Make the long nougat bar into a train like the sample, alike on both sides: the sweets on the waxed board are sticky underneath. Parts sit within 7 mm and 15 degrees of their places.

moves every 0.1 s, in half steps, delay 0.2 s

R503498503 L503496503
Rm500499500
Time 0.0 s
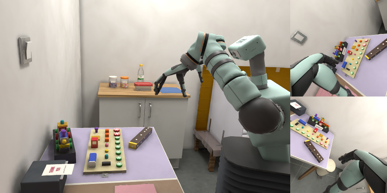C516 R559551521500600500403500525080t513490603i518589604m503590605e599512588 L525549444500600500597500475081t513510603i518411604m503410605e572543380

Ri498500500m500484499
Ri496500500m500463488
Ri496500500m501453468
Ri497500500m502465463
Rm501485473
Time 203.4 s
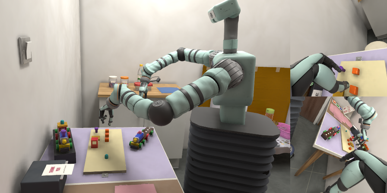C516 R500600584501600502463502407061t513489603i513589604m506536562e565529640 L451609511501600500583499444017t513481605i513440605m506463563e514564441

L475500508
hold
hold
L504498498500500500500
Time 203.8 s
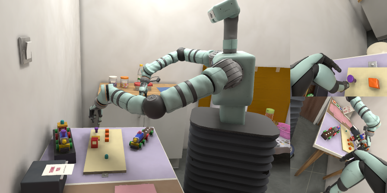C516 R500600584501600502463502407061t513489603i513589604m506536562e565529640 L441610514500600500581500441017t513481605i513440605m506463563e512563447

hold
hold
L503510503
L505524504
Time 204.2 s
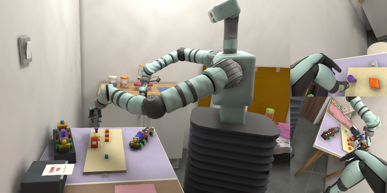C516 R500600584501600502463502407061t513489603i513589604m506536562e565529640 L441610514500600500581500441017t513481605i513440605m506463563e512563447

L507530504
L506530502
L503526500
L503522500
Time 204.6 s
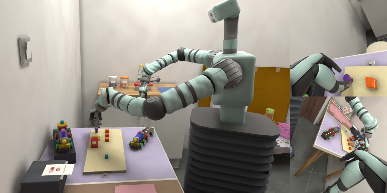C516 R500600584501600502463502407061t513489603i513589604m506536562e565529640 L442616515500600500581500441017t513481605i513440605m506463563e513566449

L503516500
L503510500
L503504500
hold
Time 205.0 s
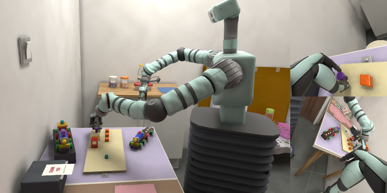C516 R500600584501600502463502407061t513489603i513589604m506536562e565529640 L442621515500600500581500441017t513481605i513440605m506463563e514568450

hold
Lt500497500i500503500
Lt500495500i500505500
Lt500495500
L504498498t500495500i500505500
Lt500496500i500505500
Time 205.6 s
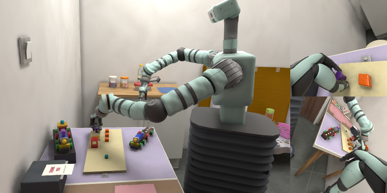C516 R500600584501600502463502407061t513489603i513589604m506536562e565529640 L442621515500600500581500441012t513478605i513443605m506463563e514568450

Lt500496500i500505500
Lt500496500i500505500
Lt500496500i501505500
Lt500499500i500501500
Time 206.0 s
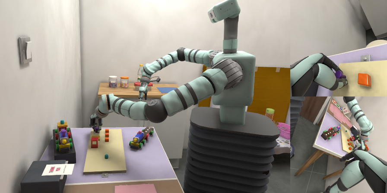C516 R501600584501600502463502407061t513489603i513589604m506536562e565529640 L442622515500600500581500441005t513473605i513449606m506463563e514569450

Lt500496498i501505498m500500499
Lt500493497i501507497m500500497
hold
Li501507498m500500497
Lm500500497
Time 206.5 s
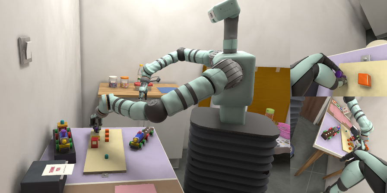C516 R500600584501600502463502407061t513489603i513589604m506536562e565529640 L442622515500600500581500441002t513472604i513451605m506463561e514569450

Lt501493499
Lm500500497
hold
hold
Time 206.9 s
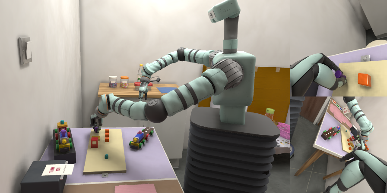C516 R501600584501600502463502407061t513489603i513589604m506536562e565529640 L442622515500600500581500441002t513472604i513451605m506463558e514569450

Lm500500498
hold
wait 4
L500496500
L499494502
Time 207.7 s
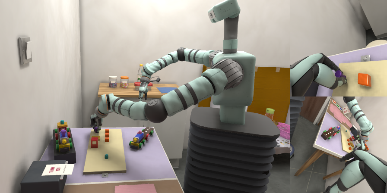C516 R500600584501600502463502407061t513489603i513589604m506536562e565529640 L442622515500600500581500441002t513471605i513450605m506463554e514569450

L497494503
L497494503
L497492503
L500486503
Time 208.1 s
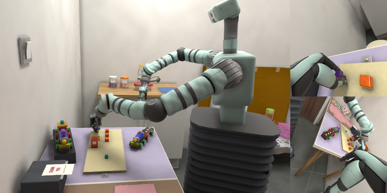C516 R500600584501600502463502407061t513489603i513589604m506536562e565529640 L441621516500600500581500441002t513471605i513450605m506463554e514568451

L507480498
L528470485
L551464472
L570468462e520492426
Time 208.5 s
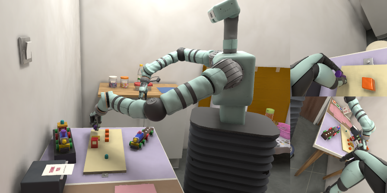C516 R500600584501600502463502407061t513489603i513589604m506536562e565529640 L443617515500600500581500441002t513471605i513450605m506463554e514567448

L584476455
L588480453
L589480455
L588480456
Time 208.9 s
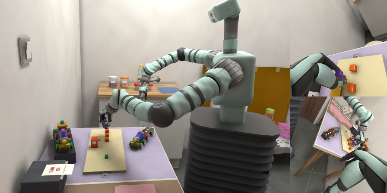C516 R501600584501600502463502407061t513489603i513589604m506536562e565529640 L460612506499600500581501441002t513471605i513450605m506463554e520566430

L589480455
L589480455
L588482453
L587484455
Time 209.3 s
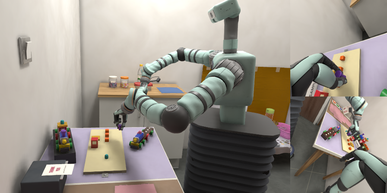C516 R500600584501600502463502407061t513489603i513589604m506536562e565529640 L479608496499600500581501441002t513471605i513450605m506463554e530562415

L583488459
L553502474
L522516489
L507512498
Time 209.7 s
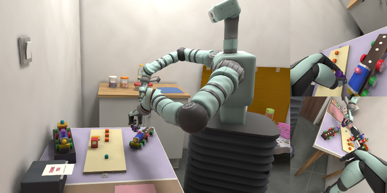C516 R501600584501600502463502407061t513489603i513589604m506536562e565529640 L495607488499600500581501441002t513471605i513450605m506463554e539557404

hold
L503498500
hold
hold
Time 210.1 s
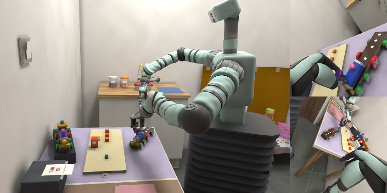C516 R500600584501600502463502407061t513489603i513589604m506536562e565529640 L495609488500600500581500441002t513471605i513450605m506463554e540558404

Lt502493498
hold
L501504498
L503508500
L503510500
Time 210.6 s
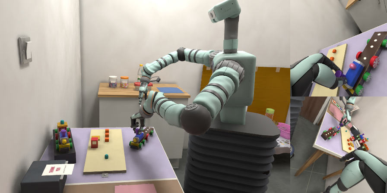C516 R500600584501600502463502407061t513489603i513589604m506536562e565529640 L495609488500600500581500441002t514471605i513450605m506463554e540558404

L503508500
L503506500
hold
hold
